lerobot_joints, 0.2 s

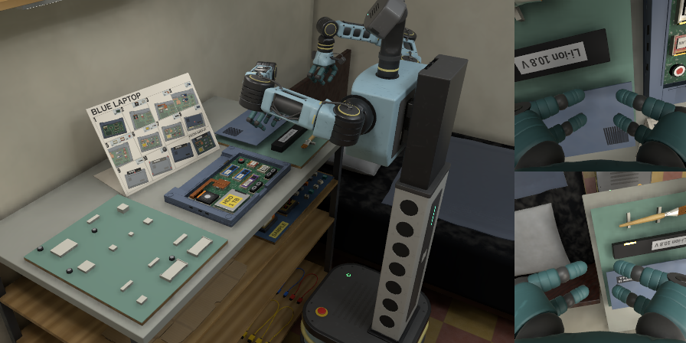R joints 101 72 -85 119 103 -100 -36, 401 -277 994, 0 6 -100, 11 99 6, 29, tips 19 -22 108, 19 23 110, -19 23 110, -19 -23 110. L joints 100 12 -104 82 101 -82 -32, 484 4 897, 0 3 -100, 16 99 3, 34, tips 19 25 110, 19 -25 110, -19 -25 110, -19 25 110. Torso joints 635. Base. Camera -412 1378 1740, 47 -70 -53, -83 -56 0
{"right_j1.pos": 100.9, "right_j2.pos": 72.2, "right_j3.pos": -84.8, "right_j4.pos": 118.5, "right_j5.pos": 102.9, "right_j6.pos": -99.6, "right_j7.pos": -35.7, "right_grip.pos": 26, "right_thumb_x.pos": 18.6, "right_thumb_y.pos": -22.2, "right_thumb_z.pos": 108.3, "right_index_x.pos": 18.6, "right_index_y.pos": 22.9, "right_index_z.pos": 109.6, "right_middle_x.pos": -18.6, "right_middle_y.pos": 22.9, "right_middle_z.pos": 109.6, "right_ring_x.pos": -18.6, "right_ring_y.pos": -22.8, "right_ring_z.pos": 109.6, "left_j1.pos": 100.2, "left_j2.pos": 11.8, "left_j3.pos": -103.9, "left_j4.pos": 81.6, "left_j5.pos": 100.9, "left_j6.pos": -81.6, "left_j7.pos": -31.7, "left_grip.pos": 31, "left_thumb_x.pos": 18.5, "left_thumb_y.pos": 25.3, "left_thumb_z.pos": 109.5, "left_index_x.pos": 18.6, "left_index_y.pos": -25.4, "left_index_z.pos": 109.9, "left_middle_x.pos": -18.6, "left_middle_y.pos": -25.1, "left_middle_z.pos": 109.9, "left_ring_x.pos": -18.6, "left_ring_y.pos": 25.0, "left_ring_z.pos": 109.9, "t1.pos": 635.0, "forward.pos": 0.0, "left.pos": 0.0, "turn_left.pos": 0.0}

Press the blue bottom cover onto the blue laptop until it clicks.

{"right_j1.pos": 97.9, "right_j2.pos": 66.2, "right_j3.pos": -86.5, "right_j4.pos": 110.0, "right_j5.pos": 99.7, "right_j6.pos": -95.7, "right_j7.pos": -40.5, "right_grip.pos": 30, "right_thumb_x.pos": 18.6, "right_thumb_y.pos": -25.6, "right_thumb_z.pos": 109.5, "right_index_x.pos": 18.6, "right_index_y.pos": 25.8, "right_index_z.pos": 109.3, "right_middle_x.pos": -18.6, "right_middle_y.pos": 25.8, "right_middle_z.pos": 109.3, "right_ring_x.pos": -18.6, "right_ring_y.pos": -25.8, "right_ring_z.pos": 109.4, "left_j1.pos": 100.9, "left_j2.pos": 8.7, "left_j3.pos": -106.3, "left_j4.pos": 72.5, "left_j5.pos": 104.7, "left_j6.pos": -82.8, "left_j7.pos": -0.3, "left_grip.pos": 31, "left_thumb_x.pos": 18.5, "left_thumb_y.pos": 25.8, "left_thumb_z.pos": 109.5, "left_index_x.pos": 18.6, "left_index_y.pos": -25.3, "left_index_z.pos": 110.0, "left_middle_x.pos": -18.6, "left_middle_y.pos": -25.1, "left_middle_z.pos": 109.8, "left_ring_x.pos": -18.6, "left_ring_y.pos": 25.1, "left_ring_z.pos": 109.9, "t1.pos": 635.7, "forward.pos": 0.0, "left.pos": 0.0, "turn_left.pos": 0.0}
